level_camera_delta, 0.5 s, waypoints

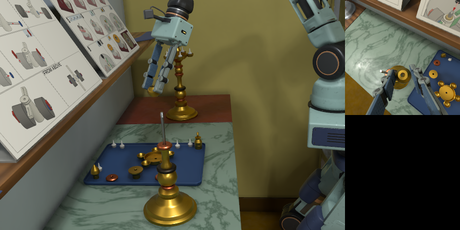R -71 268 958, -39 86 -33, -66 -1 75, 37. Base. Camera 630, -3 36 93, 100 7 0

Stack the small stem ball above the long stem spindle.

R520502428500484500465 B500500500
